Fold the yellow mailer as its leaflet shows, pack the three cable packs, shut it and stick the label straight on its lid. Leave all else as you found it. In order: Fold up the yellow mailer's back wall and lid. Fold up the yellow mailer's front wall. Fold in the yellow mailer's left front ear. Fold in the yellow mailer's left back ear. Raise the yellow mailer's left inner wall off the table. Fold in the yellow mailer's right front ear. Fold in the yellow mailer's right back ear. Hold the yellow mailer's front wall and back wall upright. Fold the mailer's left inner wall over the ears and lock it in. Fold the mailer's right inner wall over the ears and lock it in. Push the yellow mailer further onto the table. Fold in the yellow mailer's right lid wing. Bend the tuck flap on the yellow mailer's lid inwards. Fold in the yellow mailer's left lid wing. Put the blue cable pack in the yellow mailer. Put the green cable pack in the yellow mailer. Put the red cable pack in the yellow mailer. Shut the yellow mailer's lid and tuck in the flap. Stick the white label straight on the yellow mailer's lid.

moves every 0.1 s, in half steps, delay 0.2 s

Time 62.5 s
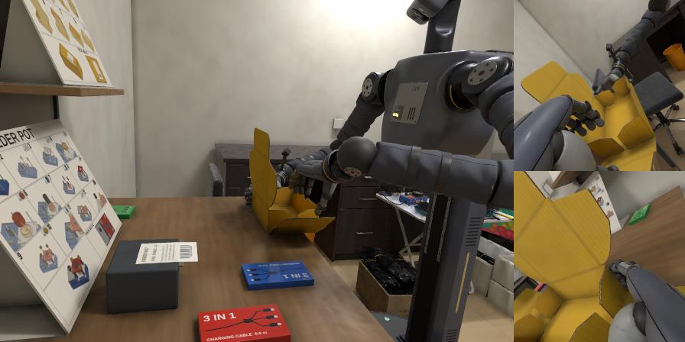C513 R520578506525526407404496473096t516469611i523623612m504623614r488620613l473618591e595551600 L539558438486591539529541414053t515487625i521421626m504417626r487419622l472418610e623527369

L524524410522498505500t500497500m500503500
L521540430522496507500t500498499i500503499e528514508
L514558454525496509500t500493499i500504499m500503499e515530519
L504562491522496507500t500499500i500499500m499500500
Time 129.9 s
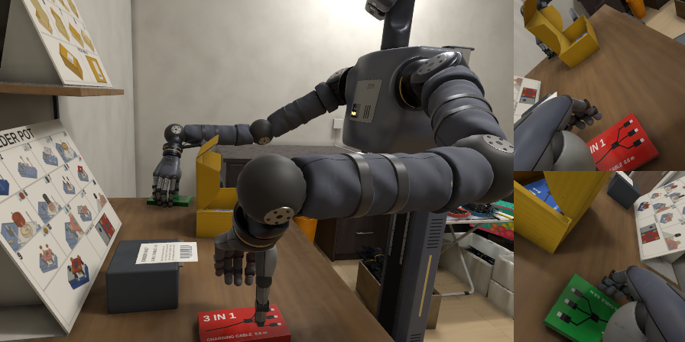C513 R439584509500600500500500400088t515495624i521598625m504598625r488598622l473597606e510532557 L503571360500600501524501403081t515501624i521406626m504405625r488405622l472404607e579520360

Rt500506500i500494500m500495500r500495500l499496500
Rt500506500m500495500r500495500l499497500
Rt500501500i501500500m500495500r500495500l500501499
Rt500503500i500498500m500499500r499500500l499503498
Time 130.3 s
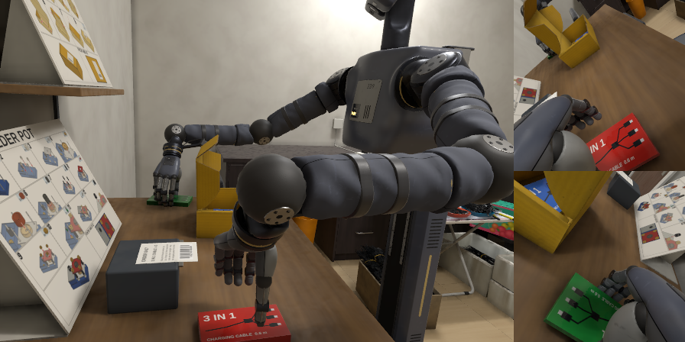C513 R439584509500600500500500400072t515503624i521590625m504591625r488591622l473585610e510532557 L503571360500600501524501403081t515501624i521406626m504405625r488405622l472404607e579520360

Rt500508500i500496500r500499500l499504498
Rt500513500i500494500m500499500l499504498
Rl499504498
Ri500494500m500497500l499503498
Rl499503498
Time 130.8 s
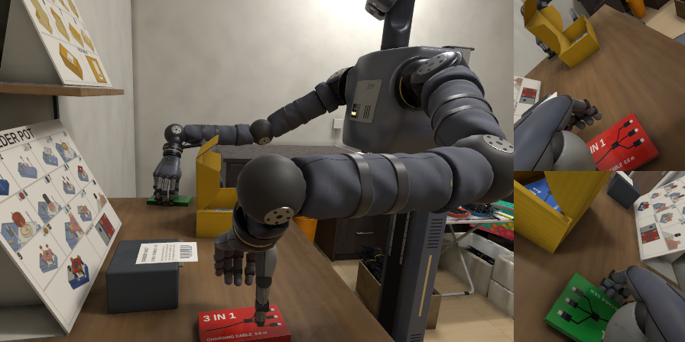C513 R439584509500600500500500400070t515504624i521589625m504590625r487589622l473583611e510532557 L503571360500600501524501403081t515501624i521406626m504405625r488405622l472404607e579520360

Rl499503498
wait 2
R502484500
R504458501
R514442507500504500500
R530444514500512500500
R549452524500522500500
